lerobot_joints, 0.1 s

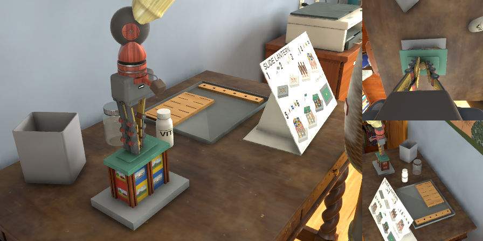R joints -24 49 26 61 -1 41 47, 699 303 166, 4 1 -100, -38 -92 -3, 17. Torso joints 399. Base. Camera 350 1041 629, 27 -85 -45, -96 -28 -3
{"j1.pos": -24.4, "j2.pos": 48.9, "j3.pos": 26.2, "j4.pos": 60.5, "j5.pos": -0.5, "j6.pos": 41.5, "j7.pos": 47.2, "grip.pos": 13, "t1.pos": 399.2, "forward.pos": 0.0, "left.pos": 0.0, "turn_left.pos": 0.0}

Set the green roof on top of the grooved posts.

{"j1.pos": -24.4, "j2.pos": 49.5, "j3.pos": 26.3, "j4.pos": 60.2, "j5.pos": -0.5, "j6.pos": 41.1, "j7.pos": 47.1, "grip.pos": 0, "t1.pos": 399.2, "forward.pos": -0.1, "left.pos": 0.1, "turn_left.pos": 0.0}
